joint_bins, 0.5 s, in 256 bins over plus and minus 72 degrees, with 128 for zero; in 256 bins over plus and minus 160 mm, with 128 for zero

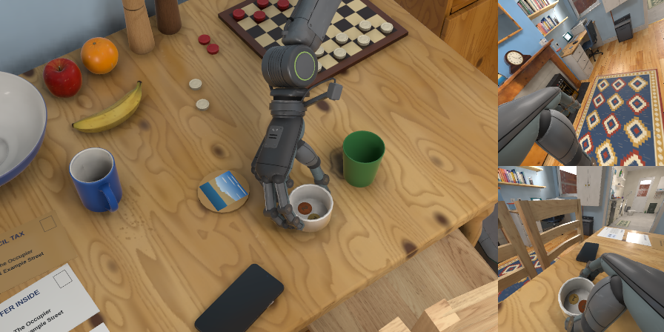R joints -9 52 75 90 -31 2, 502 -647 780, 27 49 -83, 88 -48 0, 68, tips 18 11 148, 28 96 149, 7 98 149, -12 48 76, -25 47 68. L joints 38 16 101 13 -101 13, 729 265 1028, 0 0 -100, -100 0 0, 114, tips 18 13 147, 25 -124 148, 5 -124 149, -15 -125 145, -33 -123 122. Torso joints 811. Camera 1193 -583 1816, -59 -14 -80, -20 98 -3

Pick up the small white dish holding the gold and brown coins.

116 145 152 111 129 159 117 128 129 128 128 127 128 128 126 128 128 129 124 128 129 124 128 128 128 128 128 128 255 128 128 128 128 128 128 128 128 128 128 128 128 128 128 128 128
